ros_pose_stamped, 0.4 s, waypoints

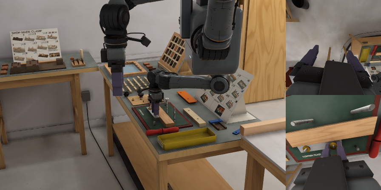R 215 -357 55, 0 0 -100, -27 96 0, 24. L 371 466 513, 0 0 -100, 0 -100 0, 94. Base. Camera 314 1497 883, -2 -93 -36, -100 3 -2
right_pose: {position: {x: 0.2153, y: -0.3573, z: 0.0547}, orientation: {x: 0.137, y: -0.991, z: 0.000, w: 0.000}}
right_gripper: {position: 0.0244}
left_pose: {position: {x: 0.3709, y: 0.4660, z: 0.5131}, orientation: {x: -1.000, y: 0.000, z: 0.000, w: 0.000}}
left_gripper: {position: 0.0940}
base: {forward: 0.0000, left: 0.0000, turn_left: 0.000}

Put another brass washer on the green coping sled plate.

right_pose: {position: {x: 0.2144, y: -0.3577, z: 0.0472}, orientation: {x: 0.136, y: -0.991, z: 0.000, w: 0.001}}
right_gripper: {position: 0.0003}
left_pose: {position: {x: 0.3708, y: 0.4659, z: 0.5130}, orientation: {x: -1.000, y: 0.000, z: 0.000, w: 0.000}}
base: {forward: -0.0002, left: -0.0001, turn_left: 0.000}
